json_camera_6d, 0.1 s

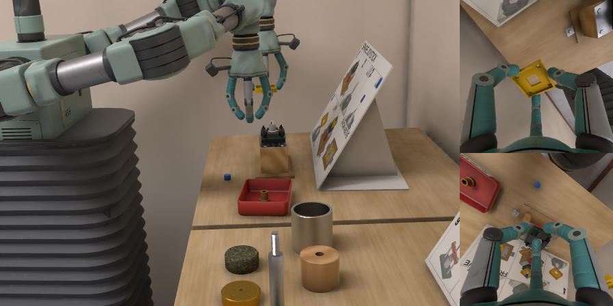R 46 -89 1344, 6 95 30, 3 -30 95, 28, tips 0 -22 146, 19 11 146, -19 11 147. L 95 -177 1564, 6 95 30, -4 30 -95, 57, tips 0 29 146, 34 -20 147, -34 -21 147. Base. Camera 471, -5 -95 -30
{"right": {"position": [0.046, -0.089, 1.344], "rotation": [-0.998, 0.048, 0.051, 0.034, -0.303, 0.952], "gripper": 0.028, "thumb": [0.000, -0.022, 0.146], "index": [0.019, 0.011, 0.146], "middle": [-0.019, 0.011, 0.147]}, "left": {"position": [0.095, -0.177, 1.564], "rotation": [0.998, -0.043, -0.051, -0.036, 0.303, -0.952], "gripper": 0.057, "thumb": [0.000, 0.029, 0.146], "index": [0.034, -0.020, 0.147], "middle": [-0.034, -0.021, 0.147]}, "base": [0.000, 0.000, 0.000]}

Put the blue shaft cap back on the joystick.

{"right": {"position": [-0.001, -0.037, 1.334], "rotation": [-0.998, 0.042, 0.050, 0.035, -0.303, 0.952], "gripper": 0.028, "thumb": [0.000, -0.022, 0.146], "index": [0.019, 0.011, 0.146], "middle": [-0.019, 0.011, 0.147]}, "left": {"position": [0.095, -0.177, 1.564], "rotation": [0.998, -0.043, -0.051, -0.036, 0.303, -0.952], "gripper": 0.042, "thumb": [0.000, 0.024, 0.145], "index": [0.018, -0.015, 0.143], "middle": [-0.019, -0.016, 0.143]}, "base": [0.000, 0.000, 0.000]}
